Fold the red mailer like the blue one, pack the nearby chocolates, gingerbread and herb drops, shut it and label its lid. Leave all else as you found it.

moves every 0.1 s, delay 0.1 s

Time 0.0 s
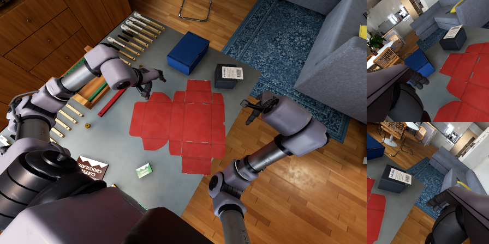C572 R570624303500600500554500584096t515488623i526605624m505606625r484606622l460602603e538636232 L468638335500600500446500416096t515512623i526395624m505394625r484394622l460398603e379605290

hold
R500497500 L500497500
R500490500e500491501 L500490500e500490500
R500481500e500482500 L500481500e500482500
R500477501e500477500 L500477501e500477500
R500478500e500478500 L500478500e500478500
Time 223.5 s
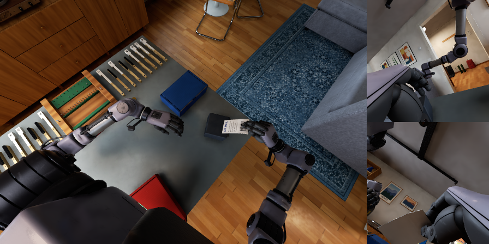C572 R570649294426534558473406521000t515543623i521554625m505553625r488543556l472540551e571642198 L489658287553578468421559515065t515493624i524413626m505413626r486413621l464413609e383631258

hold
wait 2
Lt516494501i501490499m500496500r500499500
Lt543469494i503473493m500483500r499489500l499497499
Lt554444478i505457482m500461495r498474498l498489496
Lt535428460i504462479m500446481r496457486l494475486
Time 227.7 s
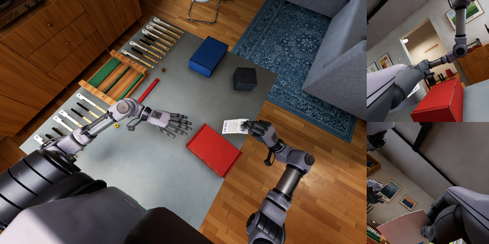C572 R570649294426534558473406521000t515543623i521554625m505553625r488543556l472540551e571642198 L489658287553578468421559515027t556396574i530361603m505347602r480355598l456378585e383631258

R493500495499502497500 L503504504504503502500
R478499484496506492500 L509513511511509505500
R465497474494509488500 L514520517517513507500
R455496467496514486500 L518526522518517510500i500501500
R447496463499518484500 L521529527517521514500i500497496
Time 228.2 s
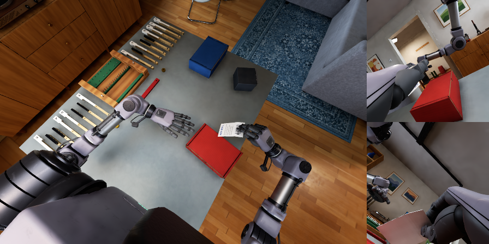C572 R563649289434544561466410528000t515543623i521554625m505553625r488543556l472540551e565646186 L491662292545585474420552531028t555396574i530359600m505347602r480355598l456378585e395640257

R445496462502521485500 L520525521512519514500
R452495466505521487500t501509497i499492497m500494497 L514516507506511509500
R467501473504516491500 L511510496
R489511481502508495500 L515506487i500501500
R509519488 L523503483i500497497
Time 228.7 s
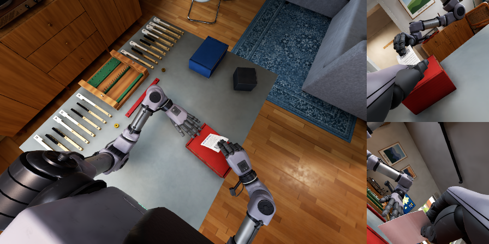C572 R540649271471554579457419540000t515542624i521553625m505553625r488543556l472540551e530648153 L499674298524595480424531558028t555396574i530359601m505347602r480355598l456378585e433651256

R515524490 L526502480
R511526491 L523503481
R508527492 L520504482i500500499
R507522494 L515506488i500500499
R506517496 L509508492i500500499
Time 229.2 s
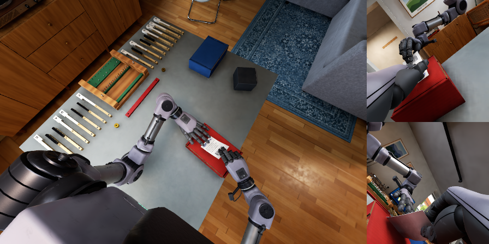C572 R545661266472554579456419540000t515542624i521553625m505553625r488543556l472540551e540645147 L511676289525595481424531557028t555396574i530359600m505347602r480355598l456378585e449652244

R503510498 L504512496i500497496
L502516498
R500501500 L502521498
L501523499
L500519499
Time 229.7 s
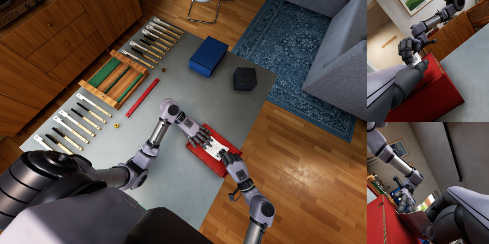C572 R546665265472554579456419540000t515542624i521553625m505553625r488543556l472540551e541645146 L513684287525595480424532557029t555396574i530359599m505346601r480355598l456378585e450652242

L499513500i500503503
Li500503504m500504505l500501501
L499507499i500502501r500504504
Li500504503m500505506
R500499500t501505498i500497499m500497499 Li500504503m500506507
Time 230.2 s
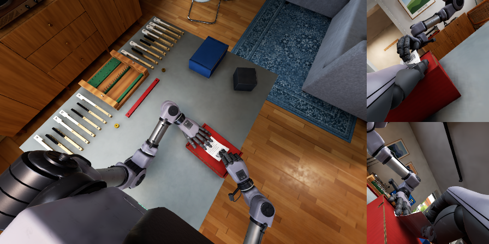C572 R546665265472554579456419540000t515542624i521553625m505553625r488543556l472540551e541645146 L514686287528594479426535557032t555396574i531355595m505343598r480352594l456378584e448652243

R500497500t499500500i500499500m500499500 Li499504504l500501502
R500496499t500499500i500501500m500501500 Li499505504m500507508l500501502
R501496499 Li500503501m500507508
R502497499t500499500i500501500m500502500 Lm500508509r500504505
R502497498i500502500m500502500 Li500502500l500501501
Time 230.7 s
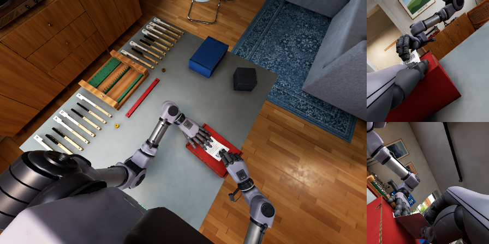C572 R546664266472554579456419540000t516539624i521554625m505554625r488543556l472540551e541645146 L514686287528594479426535557032t555396574i531355594m505343598r480353594l456377585e448652243

R503497497t499496499i500505500m500505500 Li500502501m500509510
R504497495t498491499i501509500m500509500r500498505l500499504 Li500502502r501506507
R508498492t498490499i501509500m500508500r500497506 Li500503503m500510511l500502502
R512498489t497492499r500498507l500499504 Li500503504r501507508
R516498486r500500505l500499504 Li500503505m500511512l501502503
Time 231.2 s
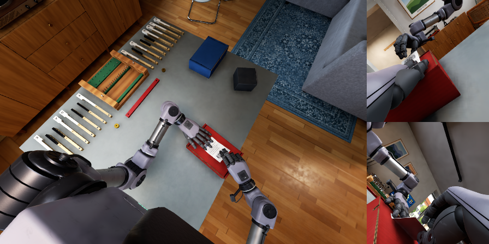C572 R548663265472554579456419540018t517529624i522562625m505562625r489541560l473539554e544644145 L514686287528594480426535557032t555396574i531356593m505343597r480352594l456377584e449652242

R519497483t496498499r500500504l500499504 Lm500512513r501508509
R524493477t495499499m500501500l500499503
R531487472t497501500 Li499504505m500512513r501508509
R528486475498499499500t501503501 Lm500513514r501509509
R517489484496498499500t502504501 Li499504505m500514514r501509510l500501501
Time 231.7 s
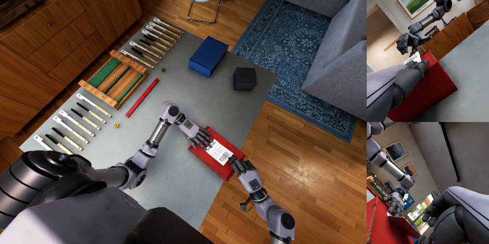C572 R560659254472555579456420540024t513526624i522565625m505565625r489540566l473538559e571626132 L514686287529594479426535557031t555396574i530356595m505344599r480354595l456378586e448652243

R504493494490496497500 Li499504505m500514514l500501501
R498495499480492494500 Li499505507m500514514l500501500
R497494502474489491500 Li499504506r501509509
R498494503473490490500 Lm500514514r501509509l500501500
R499497503473491491500 Li500503504m500514514l500501501
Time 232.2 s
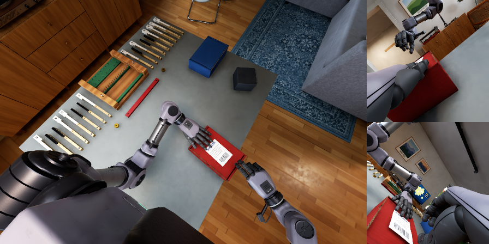C572 R562656251470578556442439554021t515529624i522565625m505565625r489540566l473538559e576625135 L514686287529593479426536557030t555396574i530356597m505346601r480355597l456379586e448652243

R499498503473491491500 Li499505505l500499500
R499499504476493492500 Li499506506m500515514l500501501
R499499502485496494500 Lm500514514l500500499
Li499503504m500515514l500499499
hold
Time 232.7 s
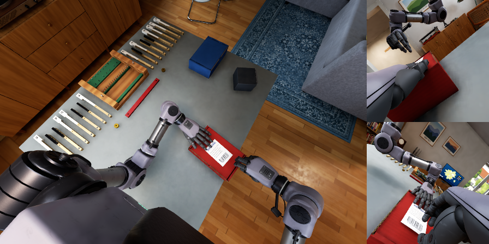C572 R562656251477595521429468563021t515529624i522565625m505565625r489540566l473538559e569640154 L514685287529593479427536557030t555396574i530357597m505346601r480355597l456379586e448652243

Li500503503
hold
Lm500515514
R498501500 Lm500515514r501508509
hold
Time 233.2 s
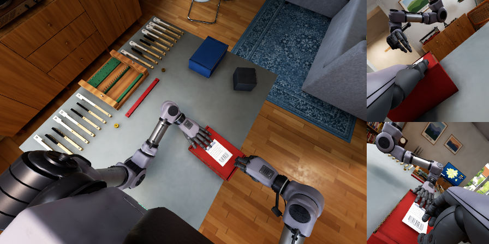C572 R562656251477595520429469564021t515529624i522565625m505565625r489540566l473538559e568640154 L514685287529593479427536557030t555396574i530357598m505346602r480356598l456378585e448652243

R498500500 L496509501503499506500
Lr501507507
Li500503501r501507508
Li500502501m500515514r501507507
Rt508503500i501508502m500502501 L496508500i500502500m500516514
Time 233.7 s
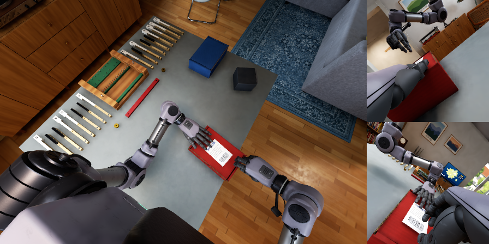C572 R562656251477595520429469563021t515529624i522565625m505565625r489540566l473538559e568640154 L514686287530593479427536557030t555396574i530357596m505346601r480355598l456378585e448652243

Rt533517495i503529500m500517505r500499510l500500503 Li499504502r501508508
Rt547536481i506556489m500549502r500514540l500503521 Li500501500r501507507
Rt540551466i507564473m500574484r496560552l494532543 Li500499498
Rt511555458i505545474m500560478r491601519l486569532 Li500497498m500516514r501507506
Rt490540469i502520484m500532481l484575504 Li500501502r501507506
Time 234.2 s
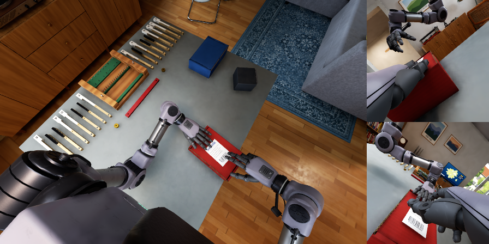C572 R562656251477595520429469563040t571582591i529636604m505639616r484600621l467570604e568640154 L515685287530593480427536557029t555396574i530357595m505347602r480356599l456378585e448652242

Rt487520485i501507493m500511490l489550483 Li500500502r501506505
Rt492507495m500507493r499511491 Lm500516515r501505504
R499501499t496503498m500505494r499505495l498507493 Li500499500r501504503
R497517501r500504496 Li500501501r500503502
R495538503 Li500501501m500516515r500502501
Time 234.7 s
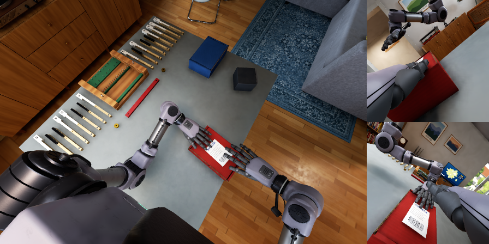C572 R562658251477595521429469564029t556604575i530643597m505653603r480643599l456622586e566641155 L514685287530593480427536557030t555396574i530356596m505347602r480356598l456378585e448652243

R492549505t501500500m500501499 Lr500501500
R493547504 Lr500501499
R493540504 Lr500500498
R494534503t499500500 Li500502502r500500497
R494527504t498501500 Lr500501499
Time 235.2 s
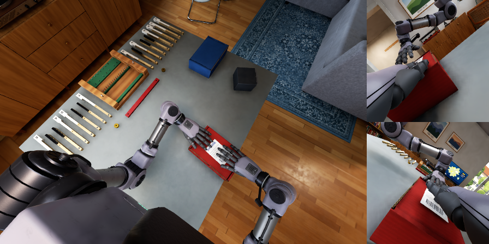C572 R559680253477595521429469563030t558603574i530643597m505654602r480644598l456622585e548649162 L514686287529593479426536557031t555396574i530355595m505345600r480354594l456378585e448652242

R496521503 Li500502503m500518517r501503502
R499514500t500501500 Lr500500501
R504507495 Li500503504m500519517r500501502
R510505489498500499500i500498502m500497504 Li500502503m500519518
R517503484i500497504m500496505 Lm500520518r500501503
